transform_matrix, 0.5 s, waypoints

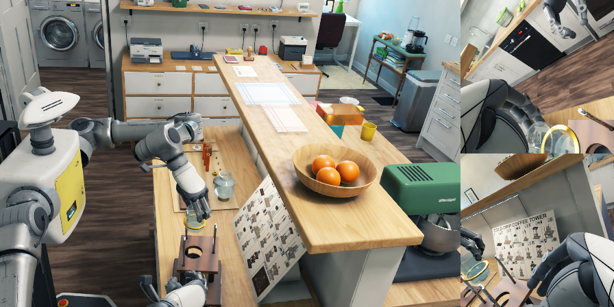R 524 -361 1090, -29 82 -50, 94 33 0, 19, tips 16 33 134, 25 69 135, 6 68 135, -11 69 131. L 535 -121 1120, 18 18 -97, -67 74 1, 49, tips 13 -18 134, 26 -83 135, 7 -83 135, -11 -46 60. Base. Camera 590 -1080 1888, 3 86 -50, 100 1 8
right matrix: -0.160 0.945 -0.286 0.524 0.469 0.328 0.820 -0.361 0.869 -0.002 -0.495 1.090; gripper: 0.019; thumb: 0.016 0.033 0.134; index: 0.025 0.069 0.135; middle: 0.006 0.068 0.135; ring: -0.011 0.069 0.131
left matrix: -0.715 -0.674 0.184 0.535 -0.649 0.738 0.183 -0.121 -0.259 0.012 -0.966 1.120; gripper: 0.049; thumb: 0.013 -0.018 0.134; index: 0.026 -0.083 0.135; middle: 0.007 -0.083 0.135; ring: -0.011 -0.046 0.060
base: 0.000 0.000 0.000

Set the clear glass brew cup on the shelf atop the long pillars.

right matrix: -0.161 0.945 -0.285 0.524 0.469 0.327 0.820 -0.361 0.868 -0.002 -0.496 1.090; index: 0.025 0.068 0.136
left matrix: -0.717 -0.672 0.185 0.535 -0.648 0.741 0.177 -0.121 -0.256 0.008 -0.967 1.030; gripper: 0.034; thumb: 0.014 -0.036 0.131; index: 0.025 -0.074 0.133; middle: 0.007 -0.075 0.133
